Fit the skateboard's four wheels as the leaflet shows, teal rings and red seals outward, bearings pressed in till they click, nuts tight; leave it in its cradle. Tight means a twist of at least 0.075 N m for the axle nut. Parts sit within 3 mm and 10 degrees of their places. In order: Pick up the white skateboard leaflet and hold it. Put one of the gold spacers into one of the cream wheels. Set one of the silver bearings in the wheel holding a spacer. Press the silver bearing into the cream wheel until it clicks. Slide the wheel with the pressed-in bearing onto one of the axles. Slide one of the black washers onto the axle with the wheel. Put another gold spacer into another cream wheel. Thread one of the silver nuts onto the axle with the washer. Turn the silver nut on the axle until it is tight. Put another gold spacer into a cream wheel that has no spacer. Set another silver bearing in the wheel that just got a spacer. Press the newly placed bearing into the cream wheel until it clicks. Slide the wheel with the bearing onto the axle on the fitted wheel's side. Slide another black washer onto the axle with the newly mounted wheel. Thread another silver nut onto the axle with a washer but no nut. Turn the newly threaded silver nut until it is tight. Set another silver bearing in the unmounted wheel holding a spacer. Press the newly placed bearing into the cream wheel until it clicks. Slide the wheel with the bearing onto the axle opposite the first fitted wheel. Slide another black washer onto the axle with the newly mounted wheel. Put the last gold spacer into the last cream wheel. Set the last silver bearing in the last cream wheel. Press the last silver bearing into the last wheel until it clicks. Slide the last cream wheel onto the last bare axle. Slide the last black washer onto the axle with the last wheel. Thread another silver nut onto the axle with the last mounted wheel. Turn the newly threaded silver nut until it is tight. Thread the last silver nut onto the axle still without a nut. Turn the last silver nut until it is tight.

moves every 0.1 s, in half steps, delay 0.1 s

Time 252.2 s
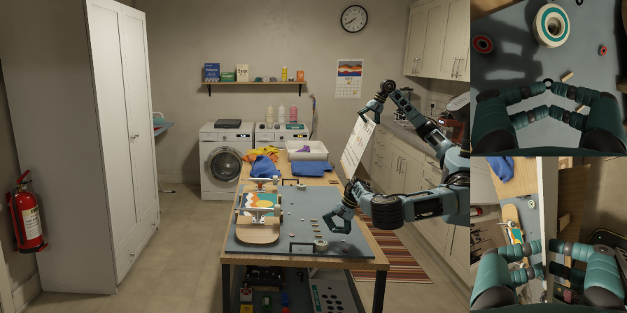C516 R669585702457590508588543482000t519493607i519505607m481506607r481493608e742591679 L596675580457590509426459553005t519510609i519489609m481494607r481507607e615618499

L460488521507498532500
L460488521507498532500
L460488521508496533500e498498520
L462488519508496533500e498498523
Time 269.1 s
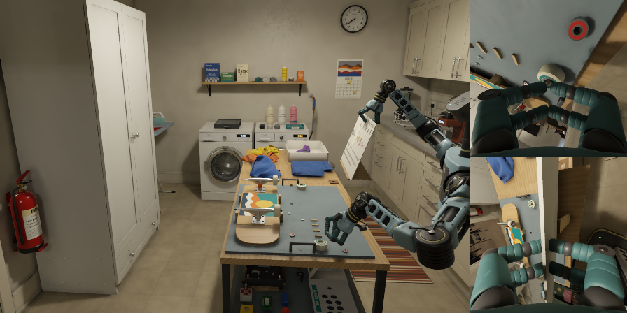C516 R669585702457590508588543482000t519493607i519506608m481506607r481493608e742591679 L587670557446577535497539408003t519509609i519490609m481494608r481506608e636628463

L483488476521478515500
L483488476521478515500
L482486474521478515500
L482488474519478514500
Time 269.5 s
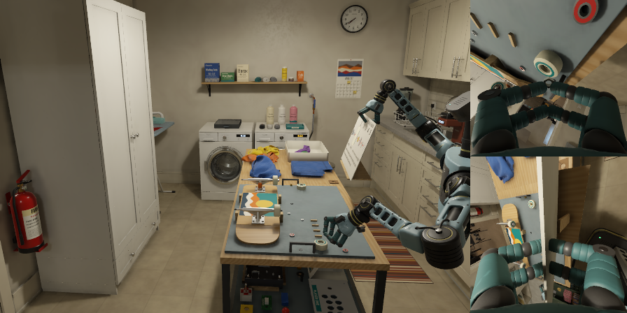C516 R669585702457590508588543482000t519493607i519506608m481506607r481493608e742591679 L583668553435568536504550413003t519509609i519490609m481494608r481506608e638625459

Ri500487489 L482486474518478516500
L483488476518476516500
L483488476518476516500
L483488476521476515500
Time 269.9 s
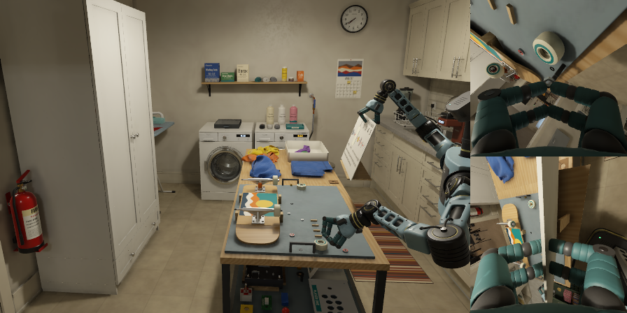C516 R669585702457590508588543482000t519493607i519505607m481506607r481493608e742591679 L580665549426558533510559420003t519509609i519490609m481494608r481506608e640624457

L483488476521478515500
L483488476519478514500
L482486474518476516500
L482488474518476516500
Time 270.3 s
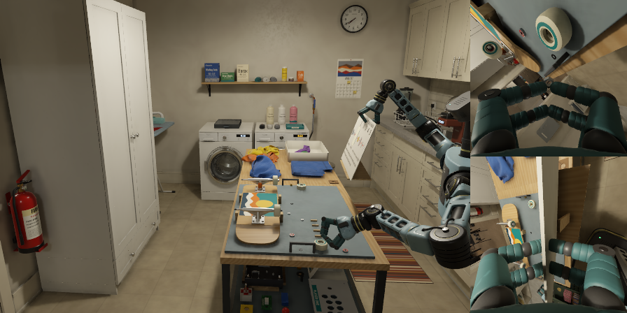C516 R669585702457590508588543483000t519493607i519505607m481506607r481493608e742591679 L576663546417548529515569429003t519509609i519490609m481494608r481506608e641624456

L482486474520476517500
L483488476518478516500
L483488476519478514500e498510506
L482488477519478514500
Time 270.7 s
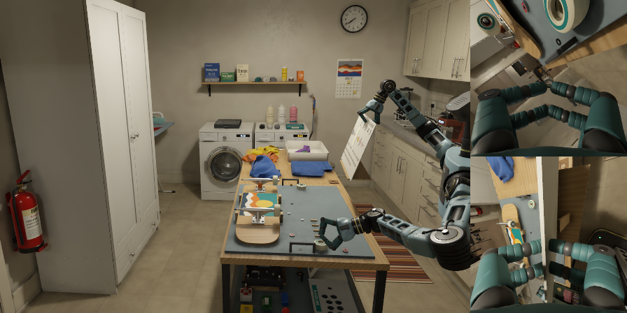C516 R669585702458590508588543482000t519493607i519505607m481506607r481493608e742591679 L573661542410538523517577439003t519509609i519490609m481494608r481506608e641625456

L482488477521476515500
L482488477520476517500
L483488476518476516500
L483486476518476516500
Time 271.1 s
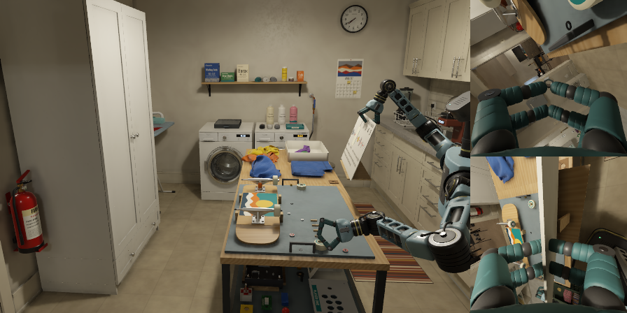C516 R669585702457590508588543483000t519493607i519505607m481506607r481493608e742591679 L570659539406530516518584449003t519509609i519490609m481494608r481506608e641627457

L482486474518478516500
L482488477520478517500
L482488477520478517500
L482488477521476515500
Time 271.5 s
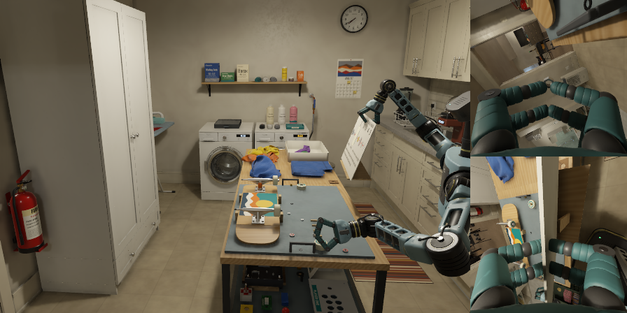C516 R669585702457590508588543483000t519493607i519505607m481506607r481493608e742591679 L567657535402520506516591461003t519509609i519490609m481494608r481506608e641631459

L480486476519476514500
L480488476519476514500
L482488477518476516500
L482488477518478516500
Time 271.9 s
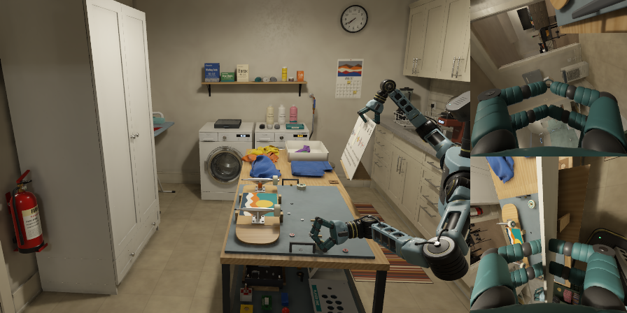C516 R669585702457590508588543482000t519493607i519505607m481506607r481493608e742591679 L563655531401511493513596475003t519509609i519490609m481494608r481506608e641637463

L482486477518478516500
L482486477519478514500
L480486476521476515500
L482488477519478514500
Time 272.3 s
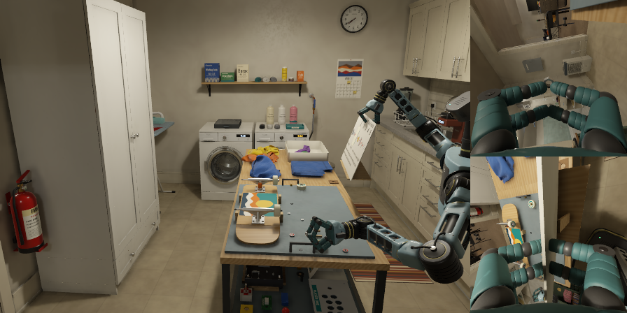C516 R669585702457590508588543483000t519493607i519505607m481506607r481493608e742591679 L559653527402504482507599487003t519509609i519490609m481494608r481506608e640642466

L487490481516482512500
L491492486510488510500
hold
hold
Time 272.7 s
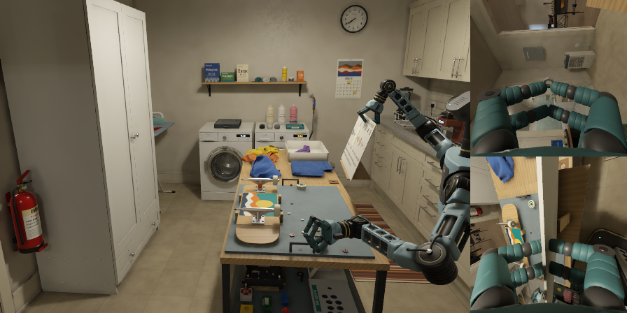C516 R669585702458590508588543482000t519493607i519505607m481506607r481493608e743591679 L557651524404500472501600496003t519509609i519490609m481494608r481506608e640645469

L502498497500498500500
hold
hold
L501500498 B500500499
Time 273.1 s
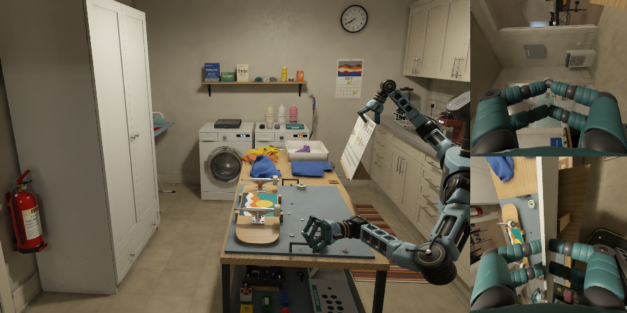C516 R669585702457590508588543482000t519493607i519505607m481506607r481493608e743591679 L557651524404500471501600496003t519509609i519490609m481494608r481506608e640645469

B499499491
B499498477
B498497460
B497496446
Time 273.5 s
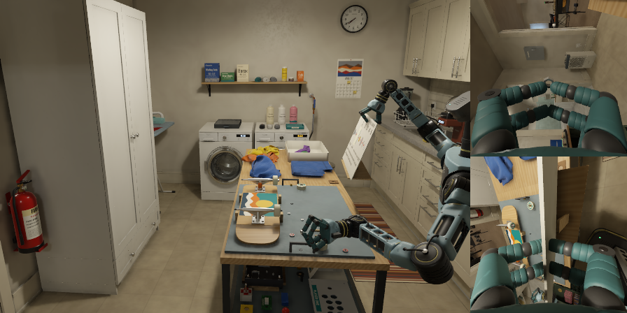C516 R676585704458590510588543479000t519493607i519505607m481506607r481493608e751591678 L556651531403500475501600496003t519509609i519490609m481494608r481506608e636645475

B495495435
B495494429
B495494427
B495495431
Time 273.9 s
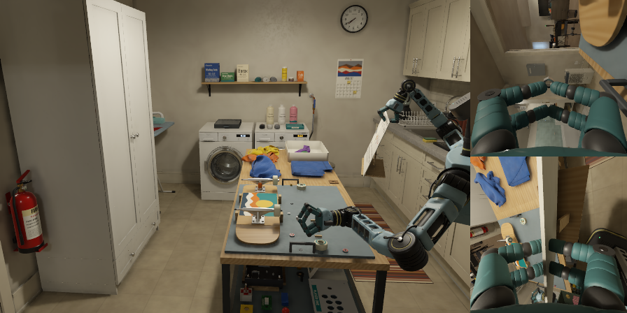C516 R708585712460590518582543463000t519493607i519505607m481506607r481493608e778591672 L558651564400500494500600496003t519509609i519490609m481494608r481506608e625645495

B496496439
B497496451
B498497466
B499499483
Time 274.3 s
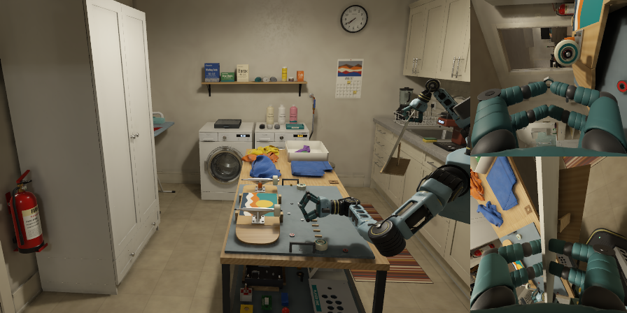C516 R734585714463590524576543451000t519493607i519505607m481506607r481493608e794591665 L564651590400500509499600496003t519509609i519490609m481494608r481506608e621645509

hold
hold
hold
hold
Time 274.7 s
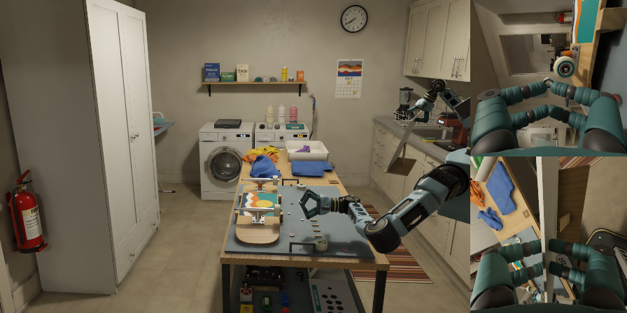C516 R739585713464590525574543449000t519493607i519505607m481506607r481493608e797591663 L565651595401500512499600496003t519509609i519490609m481494608r481506608e620645512

hold
hold
hold
hold
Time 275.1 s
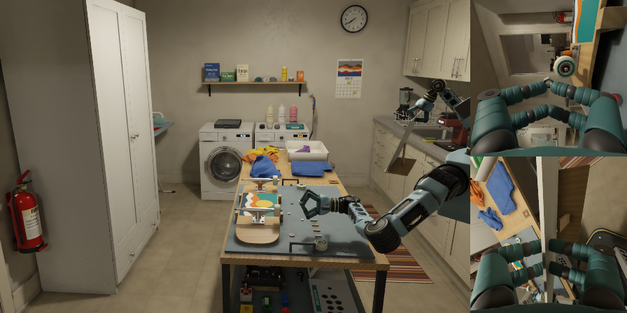C516 R739585714464590525574543449000t519493607i519505607m481506607r481493608e797591663 L565651595401500512499600496003t519509609i519490609m481494608r481506608e620645512

L495504496506500499500
L491508499513500499500
L485516497520500497500
L480520498524500498500
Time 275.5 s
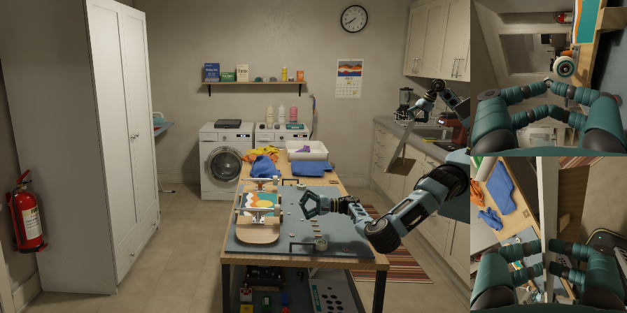C516 R739585713464590525574543449000t519493607i519505607m481506607r481493608e797591663 L564652595401500512500600498003t519509609i519490609m481494608r481506608e620645512

L478522499527500497500
L477524498530500497500
L478524499530500497500
L478524496530500497500
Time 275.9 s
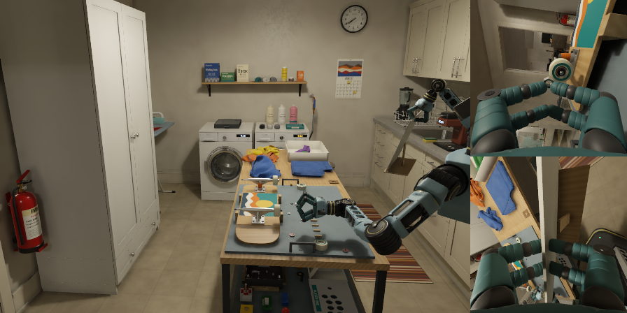C516 R739585714464590525574543449000t519493607i519505607m481506607r481493608e797591663 L560656595401500511501599515003t519509609i519490609m481494608r481506608e621648513

L477522498530500497500
L477522498530500497500
L477522498530500497500
L480524498527500497500
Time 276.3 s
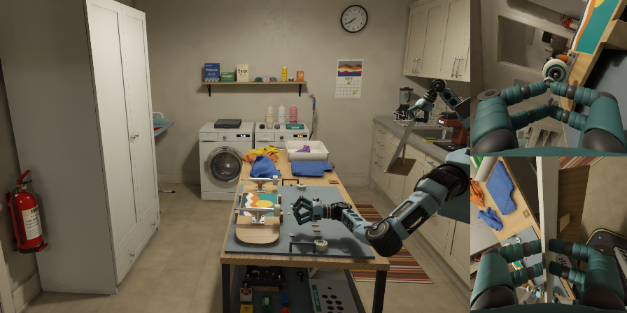C516 R739585713464590525574543449000t519493607i519505607m481506607r481493608e797591663 L556659595401500511503595531003t519509609i519490609m481494608r481506608e622650514

L482520497524500498500
L487514498518500498500
L491508499
L497504498
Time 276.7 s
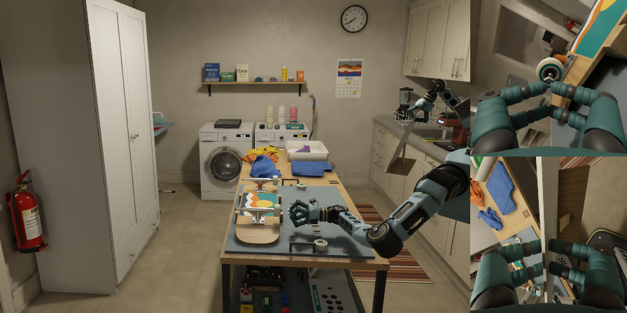C516 R739585714464590525574543449000t519493607i519505607m481506607r481493608e797591663 L553662595401500511504591542003t519509609i519490609m481494608r481506608e623651515

hold
hold
hold
L491500499501500498500
L483500500
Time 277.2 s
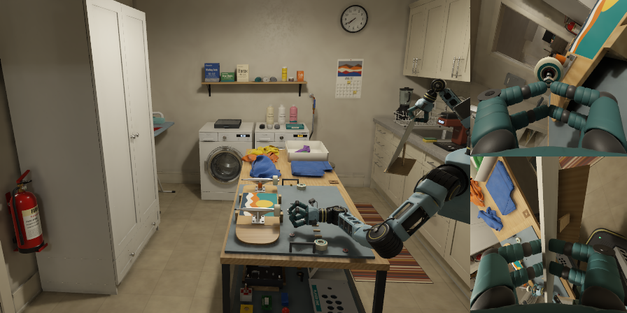C516 R739585713464590525574543449000t519493607i519505607m481506607r481493608e797591663 L553663595401500511505590544003t519509609i519490609m481494608r481506608e623652515

L478500499
L480500500
L484498498
L486498499
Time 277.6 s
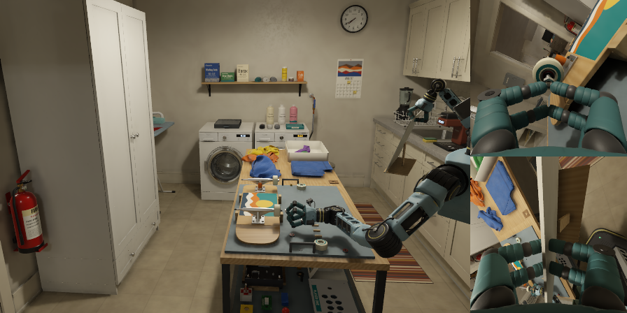C516 R739585714464590525574543449000t519493607i519505607m481506607r481493608e797591663 L550663596401500511505590544003t519509609i519490609m481494608r481506608e623651516

L488498499
L491498499
L491498499
L492498497
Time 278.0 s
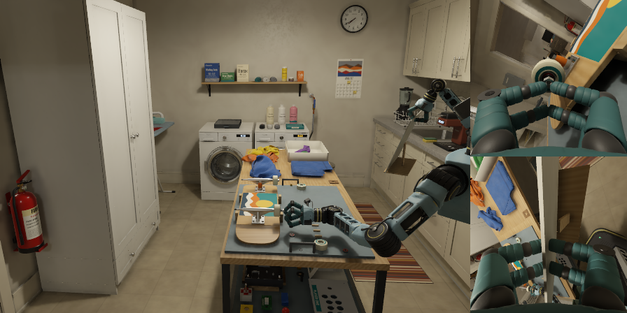C516 R739585713464590525574543449000t519493607i519505607m481506607r481493608e797591663 L548663596401500511505590544003t519509609i519490609m481494608r481506608e623651517

L491500499t500494496i500509494
L491500499
L493500500
hold
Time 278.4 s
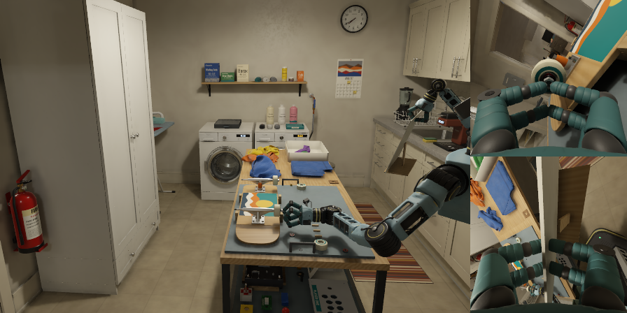C516 R739585713464590525574543449000t519493607i519505607m481506607r481493608e797591663 L547663596401500511505589544003t519509609i519490609m481494608r481506608e623651517

hold
hold
L497494498473500503500t500493494i500511492m500508494r500492494e490486500
L498490496442500505500i500512491
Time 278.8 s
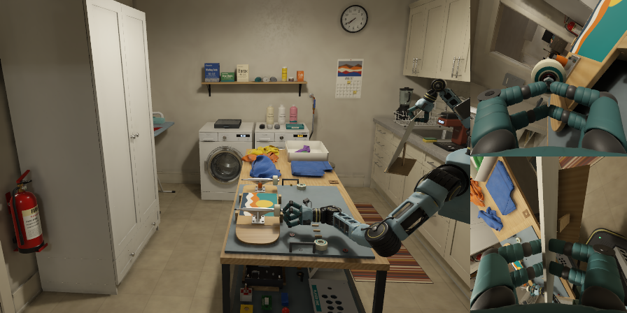C516 R739585713464590525574543449000t519493607i519505607m481506607r481493608e797591663 L547663596401500511505589544003t519509609i519490609m481494608r481506608e623651517

L498482496401500510500
L497478498375500513500
L498476503359500514500
L498478506352500514500
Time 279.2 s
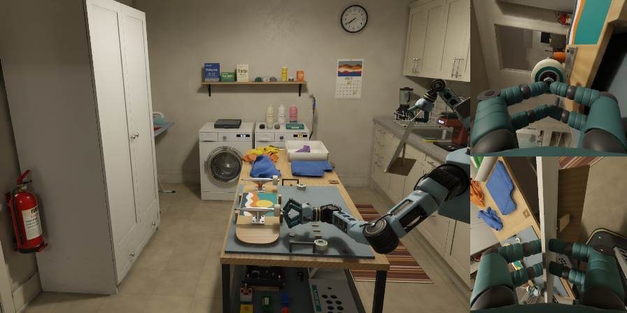C516 R739585713464590525574543449000t519493607i519505607m481506607r481493608e797591663 L546661595401500511500600502003t519510609i519490609m481495607r481505607e620647516

L499480512351500516500
L499482514348500516500e476468517
L499486519348500516500
L499492522348500516500
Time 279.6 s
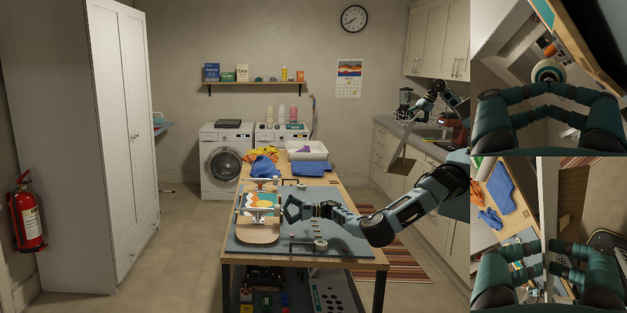C516 R739585713464590525574543449000t519493607i519505607m481506607r481493608e797591663 L547657597401500511491561421003t519510609i519490609m481495607r481505607e615640518

L501498523348500516500
L501502523348500516500
L499508522348500516500
L500512520349500517500
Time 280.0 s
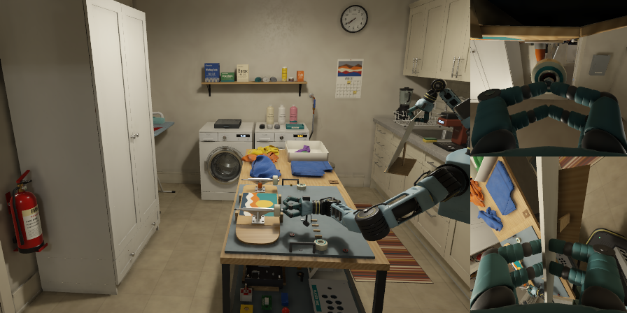C516 R739585714464590525574543449000t519493607i519505607m481506607r481493608e797591663 L547656601401500511489479403003t519510609i519490609m481495607r481505607e613638522

L498516516349500517500
L499520512351500516500e490482525
L500522507349500514500
L498524503349500514500
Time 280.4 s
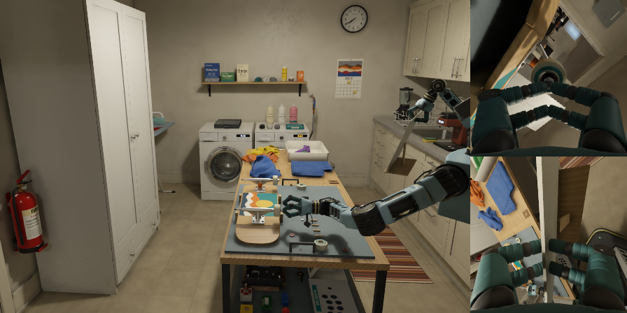C516 R739585714464590525574543449000t519493607i519505607m481506607r481493608e797591663 L547658605401500511495413451003t519510609i519491609m481495607r481505607e611635526

L497524498348502516500
L499524492348502516500
L499522487348502516500
L502518484356500515500
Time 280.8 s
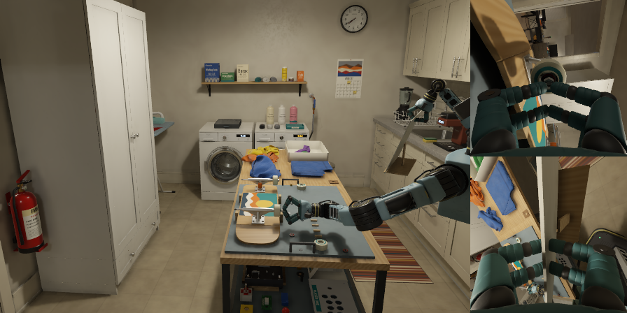C516 R739585714464590525574543449000t519493607i519505607m481506607r481493608e797591663 L547663605401500511504406534003t519510609i519490609m481495607r481505607e610633528

L502512484396500511500
hold
hold
hold
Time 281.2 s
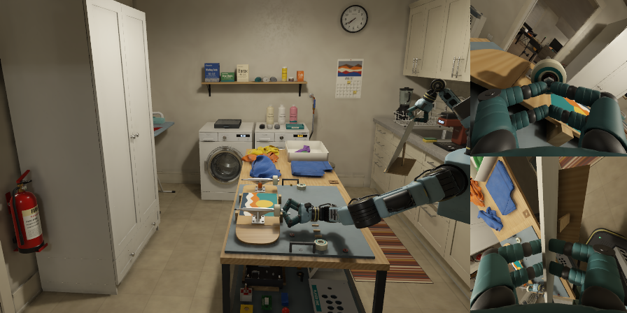C516 R739585714464590525574543449000t519493607i519505607m481506607r481493608e797591663 L547665603401500511509438578003t519510609i519491609m481495607r481505607e610631528

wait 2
L500498497t500496497i500506496m500504497r500496497
L498498499506500499500t500499500i500499500m500500499r500501500
L498496499514500498500t500502500i500498500m500498500r500502500
L497494500530500497500t500505500i500495500m500496500r500504500
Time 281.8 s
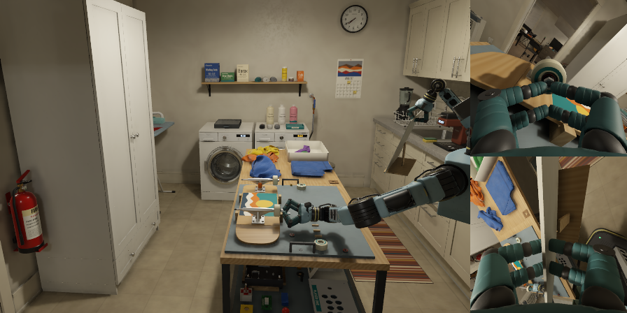C516 R739585713464590525574543449000t519493607i519505607m481506607r481493608e797591663 L547665603401500511509438578004t519510609i519490609m481494608r481506608e610632528

L499490504567500492500t500509500i500491500m500491500r500509500
Rt500510491i500487490m500487489 L500486507606500490500t500506500m500491501r500509501e504510505
L501480508634500485500i500496500
L502476504647500485500m500496501r500504501
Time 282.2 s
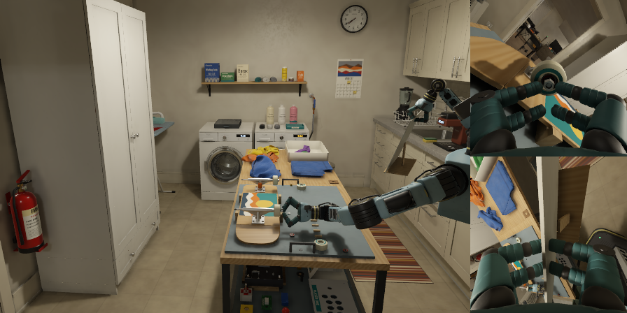C516 R739585713464590525574543449000t519493607i519505607m481506607r481493608e797591663 L547663604401500511505413548019t519517609i519483609m481486608r481514608e610633528

L501474498649500484500
L500476493649498484500
L499476487649498484500r500501500
L499480484649500484500m500499500
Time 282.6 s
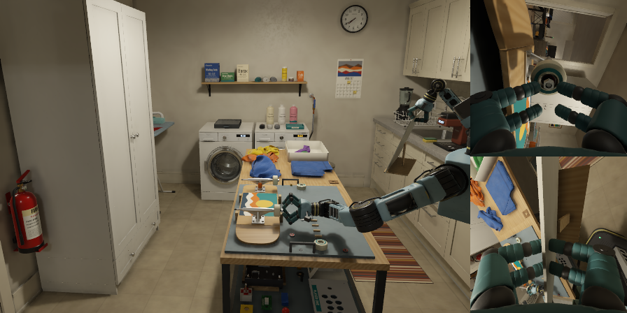C516 R739585713464590525574543449000t519493607i519505607m481506607r481493608e797591663 L547659605401500511496406467019t519517609i519482609m481483609r481517609e612635526

L500482480651500486500
L499486477651500486500e508512479
L499490474651500486500e508510479
L497494473649500484500
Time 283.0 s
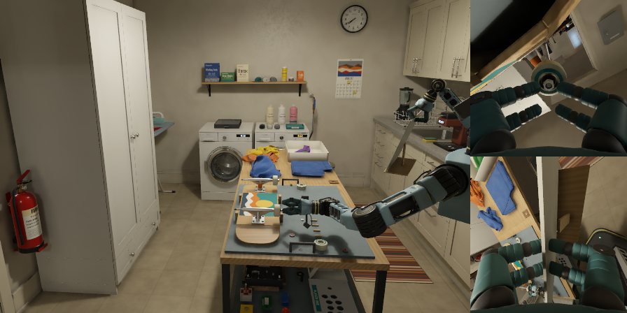C516 R739585713464590525574543449000t519493607i519505607m481506607r481493608e797591663 L547657602401500511489463408019t519517609i519482609m481483609r481517609e613638522

L497500473649500484500
L498506476649500484500
L499510477649500484500
L500514480651500486500
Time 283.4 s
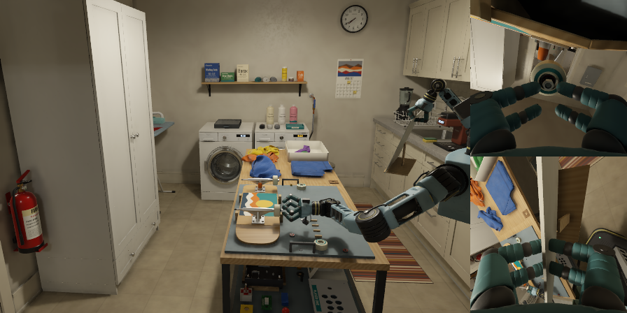C516 R739585713464590525574543449000t519493607i519505607m481506607r481493608e797591663 L546657598401500511490546412019t519517609i519482609m481482609r481517609e615641518

L500518483652500484500
L501522486652498484500e521532495
L500522493649500484500
L501522496649500484500
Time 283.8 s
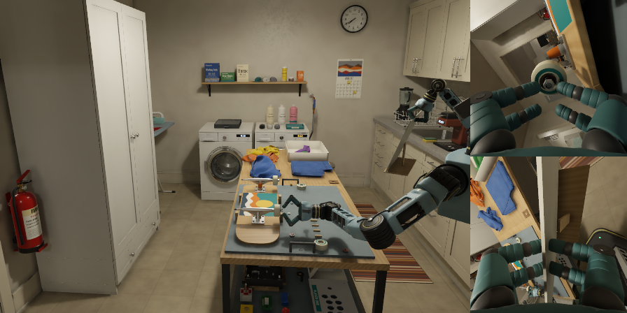C516 R739585713464590525574543449000t519493607i519505607m481506607r481493608e797591663 L546660596401500511497594467019t519517609i519482609m481482609r481517609e618645516

L502522501649500484500
L503520507649500484500
L502518511649498484500e534546525
L503516512644498485500e532542528
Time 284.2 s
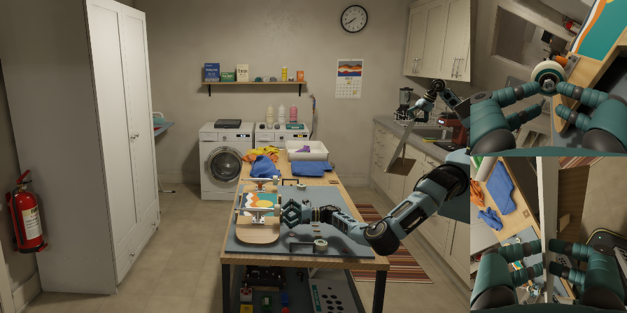C516 R739585713464590525574543449000t519493607i519505607m481506607r481493608e797591663 L546664597401501512507582557019t519517609i519482609m481482609r481517609e624653518

L503510510603498490500
L502506504558500495500
hold
hold
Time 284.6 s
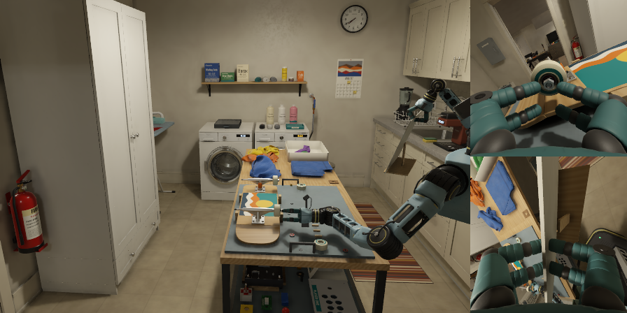C516 R739585714464590525574543449000t519493607i519505607m481506607r481493608e797591663 L546665599401500511510539592019t519517609i519482609m481482609r481517609e627657520

hold
hold
Lt500495500i500505500m500505500r500495500
hold
Lt500495500i500505500
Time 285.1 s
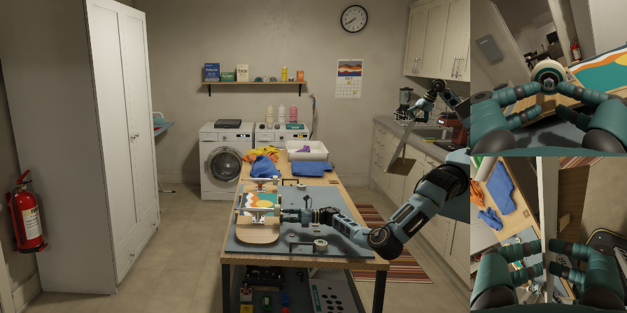C516 R739585714464590525574543449000t519493607i519505607m481506607r481493608e797591663 L546666599401500511511538592015t519515609i519484609m481484609r481516609e627657520

Lt500495500i500505500m500505500r500495500
Lt500495500i500505500m500505500r500495500
Lt500495500i500505500m500505500r500495500
Lt500501500i500499500m500505500r500495500
